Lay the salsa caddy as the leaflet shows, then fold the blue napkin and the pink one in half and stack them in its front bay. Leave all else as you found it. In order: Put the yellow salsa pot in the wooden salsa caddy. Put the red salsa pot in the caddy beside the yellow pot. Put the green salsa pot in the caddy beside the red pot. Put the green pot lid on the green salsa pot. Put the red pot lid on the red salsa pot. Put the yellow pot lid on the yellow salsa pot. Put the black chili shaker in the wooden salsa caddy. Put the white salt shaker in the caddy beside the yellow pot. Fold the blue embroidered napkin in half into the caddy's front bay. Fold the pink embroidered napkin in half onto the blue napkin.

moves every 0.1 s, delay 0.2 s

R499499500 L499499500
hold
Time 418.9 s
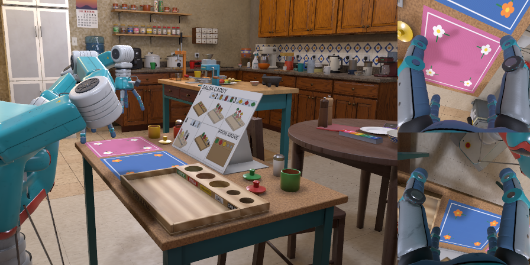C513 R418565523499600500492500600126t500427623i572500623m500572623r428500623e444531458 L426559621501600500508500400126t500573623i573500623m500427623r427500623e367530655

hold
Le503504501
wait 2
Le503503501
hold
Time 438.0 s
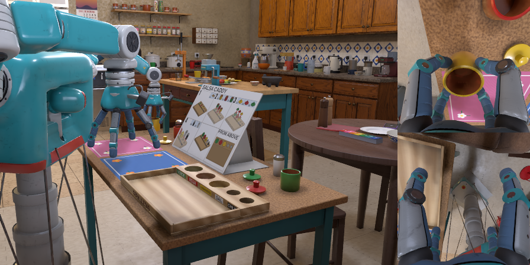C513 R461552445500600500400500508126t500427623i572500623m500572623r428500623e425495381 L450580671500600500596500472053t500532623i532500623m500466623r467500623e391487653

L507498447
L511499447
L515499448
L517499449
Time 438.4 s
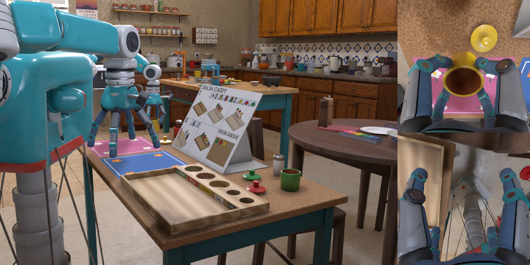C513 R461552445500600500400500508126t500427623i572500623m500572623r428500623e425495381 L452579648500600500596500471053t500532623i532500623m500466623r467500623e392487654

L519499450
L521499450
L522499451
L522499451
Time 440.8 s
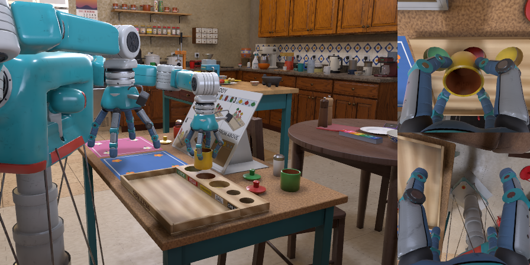C513 R461552445500600500400500508126t500427623i572500623m500572623r428500623e425495381 L509579520500600500596500472053t500532623i532500623m500466623r467500623e474526580

L513501471
L508503481
L504503490
hold
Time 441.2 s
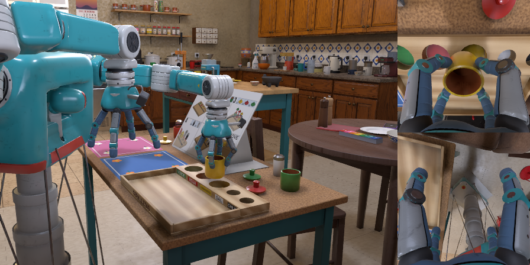C513 R461552445500600500400500508126t500427623i572500623m500572623r428500623e425495381 L515580504500600500596500472053t500532623i532500623m500466623r467500623e471525561

hold
hold
hold
hold
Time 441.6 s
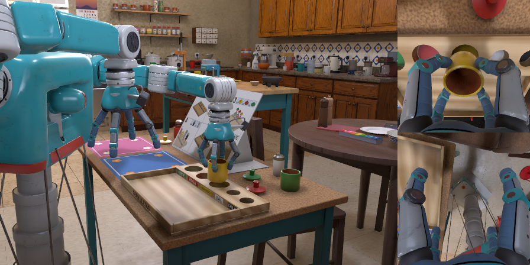C513 R461552445500600500400500508126t500427623i572500623m500572623r428500623e425495381 L516581503500600500596500472053t500532623i532500623m500466623r467500623e471525560

hold
hold
L499497500
hold
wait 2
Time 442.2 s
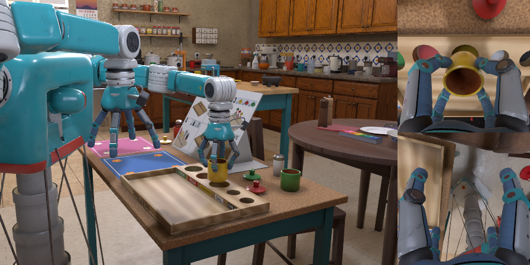C513 R461552445500600500400500508126t500427623i572500623m500572623r428500623e425495381 L516581503500600500596500472053t500532623i532500623m500466623r467500623e471525560

L500501501m499517495
L502503500m499517495
L502505500m499518495
L502504500m499518495
L501504500m499518495
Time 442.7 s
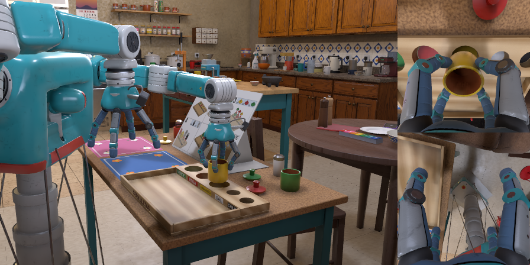C513 R461552445500600500400500508126t500427623i572500623m500572623r428500623e425495381 L517582503500600500596500472053t500532623i532500623m500466623r467500623e471526559

L500504499m499517495
L499506500i484499495m499517495r517499495
L499506500i484499495m499517495r517499495
L499507500m499518495r517499495
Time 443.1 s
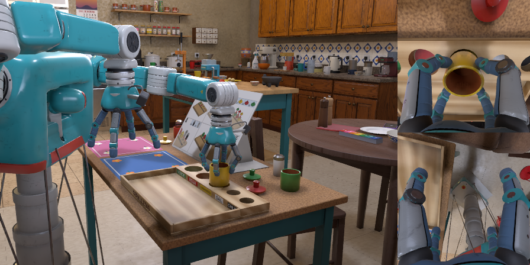C513 R461552445500600500400500508126t500427623i572500623m500572623r428500623e425495381 L518585503500600500596500472053t500532623i532500623m500466623r467500623e470527558

L499507500m499518495r517499495
L499506500m499517495r517499495
L499505500m499517495r517499495
Lm499517495r517499495
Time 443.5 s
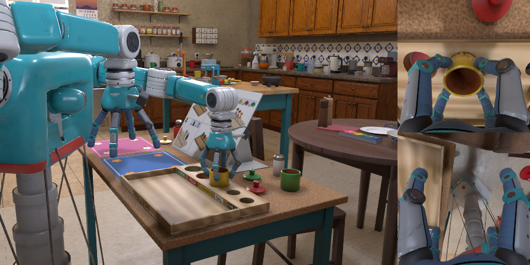C513 R461552445500600500400500508126t500427623i572500623m500572623r428500623e425495381 L518588503500600500596500472053t500532623i532500623m500466623r467500623e470529557

Li484499495m499518495r517499495
Li484499495m499518495r517499495
Li484499495m499518495r517499495
Lt500490497i488499497m499513497r513499497
Lt500497499i496500499m500505499r504500499
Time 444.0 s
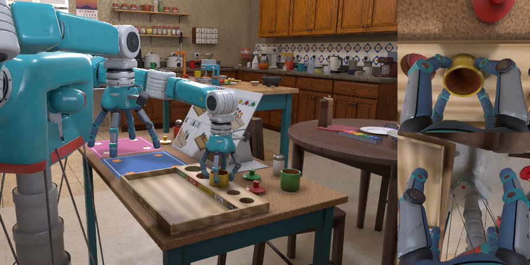C513 R461552445500600500400500508126t500427623i572500623m500572623r428500623e425495381 L517589503500600500596500472053t500532623i532500623m500466623r467500623e470530557

Lt500501500i501500500m500499500r499500500
Lt500502500i502500500m500498500r498500500
Lt500503500i503500500m500497500r497500500
Lt500504500i504500500m500496500r496500500
Lt500512500i512500500m500489500r489500500
L499499500t500512500i512500500r489500500
hold
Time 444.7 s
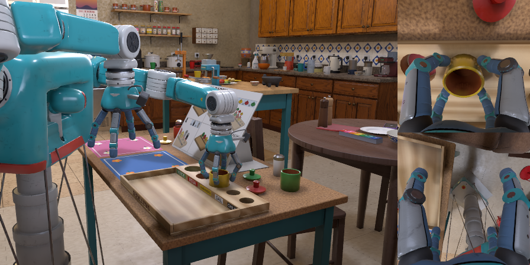C513 R461552445500600500400500508126t500427623i572500623m500572623r428500623e425495381 L517590503500600500596500472066t500539623i538500623m500460623r461500623e470530557

hold
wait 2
L499497500
L500489500
L499479502
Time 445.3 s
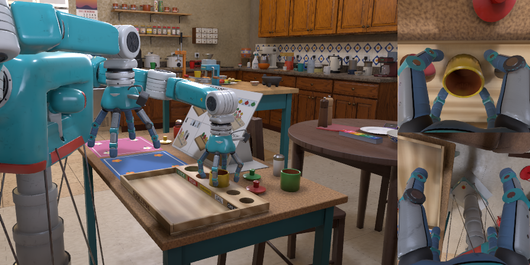C513 R461552445500600500400500508126t500427623i572500623m500572623r428500623e425495381 L517590503500600500596500472081t500548623i547500623m500453623r453500623e470530557

L496472508
L492472517
L485480532
L479490545
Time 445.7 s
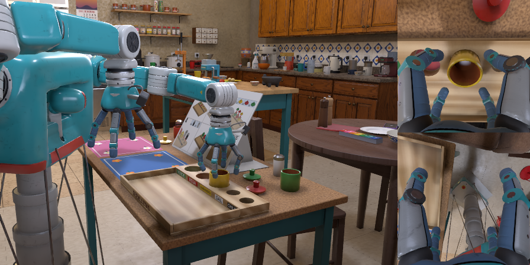C513 R461552445500600500400500508126t500427623i572500623m500572623r428500623e425495381 L517581505500600500596500472081t500548623i547500623m500453623r453500623e472525564

L476496551
L475498551
L475498550
L475498550501501501500
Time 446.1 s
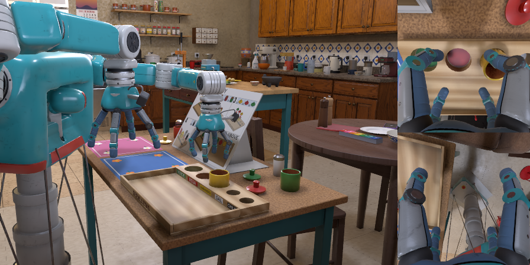C513 R461552445500600500400500508126t500427623i572500623m500572623r428500623e425495381 L508578524501600500596499472081t500548623i547500623m500453623r453500623e474525592

L476498550
L476499550500501501500
L476499551
L476499551500501500500
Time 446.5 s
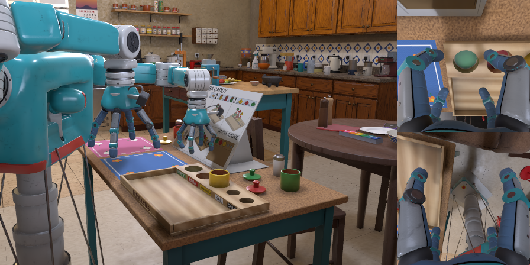C513 R461552445500600500400500508126t500427623i572500623m500572623r428500623e425495381 L498577546500600500596500471081t500548623i547500623m500453623r453500623e467524615

L476498550
L476498550500501501500
L476498550500501501500
L476499550
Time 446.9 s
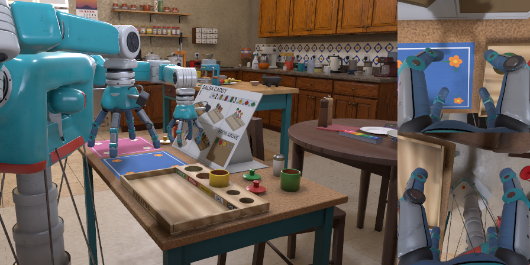C513 R461552445500600500400500508126t500427623i572500623m500572623r428500623e425495381 L488577567501600500595499470081t500548623i547500623m500453623r453500623e454521635

L476499550500501500500
L477499551500502500500
L477499551
L477498550
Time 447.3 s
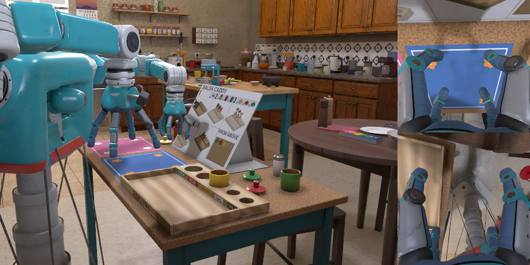C513 R461552445500600500400500508126t500427623i572500623m500572623r428500623e425495381 L478578589500600500595500469081t500548623i547500623m500453623r453500623e435514651

L476498550
L476498550500501500500
L476499550
L477499551501501501500
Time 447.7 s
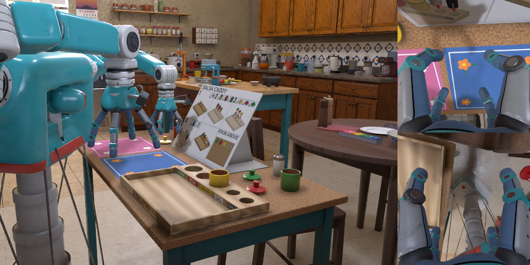C513 R461552445500600500400500508126t500427623i572500623m500572623r428500623e425495381 L467578611500600500595500468081t500548623i547500623m500453623r453500623e412502657

L479499551
L482499552500501500500
L491499553
L502499554500501500500
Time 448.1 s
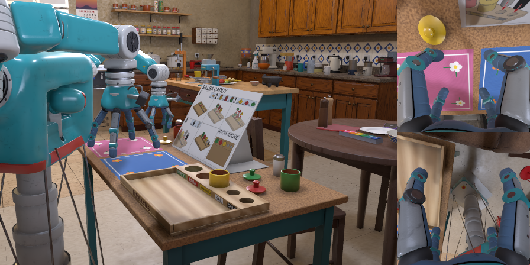C513 R461552445500600500400500508126t500427623i572500623m500572623r428500623e425495381 L458578633500600501594500466081t500548623i547500623m500453623r453500623e396490655

L516499551
L527499547500502500500
L535500542
L538500537
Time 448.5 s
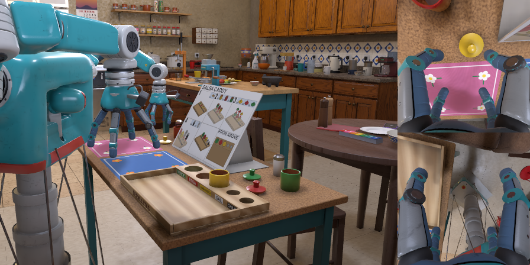C513 R461552445500600500400500508126t500427623i572500623m500572623r428500623e425495381 L461577655500600500594500465081t500548623i547500623m500453623r453500623e398492656

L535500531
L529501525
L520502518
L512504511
